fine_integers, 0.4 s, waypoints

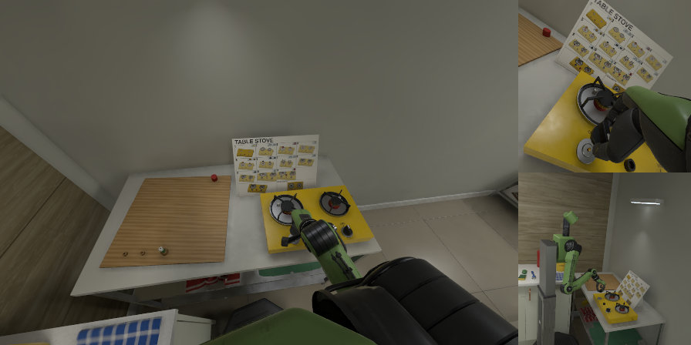R 341 -235 995, 0 0 -100, 95 -31 0, 18, tips 15 25 124, 15 69 125, 7 46 63, -10 43 55. Base. Head -18 48. Camera 124 -25 1614, 64 -21 -74, -31 -95 0
34090,-23509,99509,-25387,-18500,5,1751,1496,2453,12442,1517,6853,12538,668,4556,6299,-984,4275,5541,0,0,0,-3152,8382

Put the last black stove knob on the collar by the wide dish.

34163,-23430,99519,-25370,-18502,10,220,1610,3789,12150,1698,5599,12250,672,4479,6351,-981,4237,5562,0,0,-482,-3149,8382
